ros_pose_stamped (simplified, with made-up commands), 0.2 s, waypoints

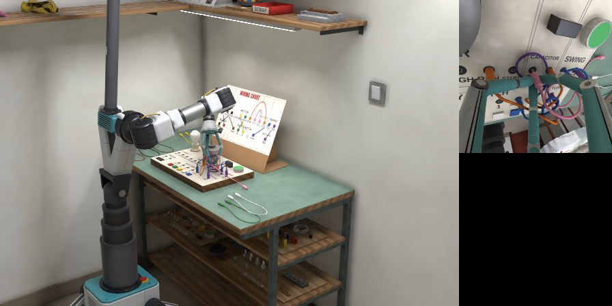R 495 -40 890, -27 -44 -85, -22 -83 51, 6, tips 0 -10 198, 12 7 199, -4 -2 198. Base. Camera -1109 -2290 1935, 57 75 -34, 79 -61 0
pose: {position: {x: 0.4953, y: -0.0400, z: 0.8896}, orientation: {x: 0.952, y: -0.145, z: -0.106, w: 0.249}}
gripper: {position: 0.0057}
thumb: {thumb_x: 0.0000, thumb_y: -0.0095, thumb_z: 0.1975}
index: {index_x: 0.0117, index_y: 0.0070, index_z: 0.1990}
middle: {middle_x: -0.0042, middle_y: -0.0020, middle_z: 0.1977}
base: {forward: 0.0000, left: 0.0000, turn_left: 0.000}

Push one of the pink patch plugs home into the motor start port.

pose: {position: {x: 0.4931, y: -0.0421, z: 0.8817}, orientation: {x: 0.952, y: -0.144, z: -0.106, w: 0.249}}
gripper: {position: 0.0079}
thumb: {thumb_x: 0.0000, thumb_y: 0.0030, thumb_z: 0.1931}
index: {index_x: -0.0086, index_y: -0.0049, index_z: 0.1906}
middle: {middle_x: 0.0142, middle_y: -0.0088, middle_z: 0.1893}
base: {forward: -0.0003, left: -0.0002, turn_left: 0.000}
